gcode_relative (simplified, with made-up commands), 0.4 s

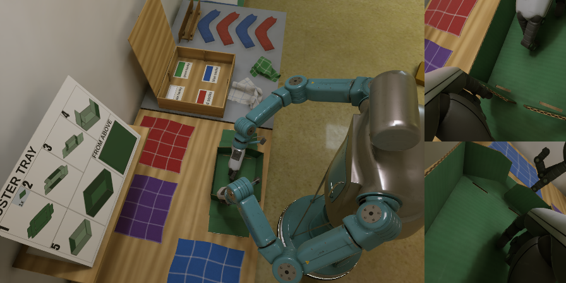R 527 16 8, 0 0 -100, 17 98 0, 38, tips 15 11 114, 16 84 115, 6 44 75. L 503 196 77, -34 14 -93, -86 35 37, 71, tips 15 12 123, 15 -105 124, 6 -44 75. Base. Camera 467 628 1256, 13 -50 -85, -97 -25 0

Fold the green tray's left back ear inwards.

T1 G91 G1 X0.0 Y0.0 Z0.0 A0.0 B0.0 C0.0 S38.4
T2 G91 G1 X7.2 Y-33.1 Z-1.5 A0.0 B0.0 C0.0 S71.2
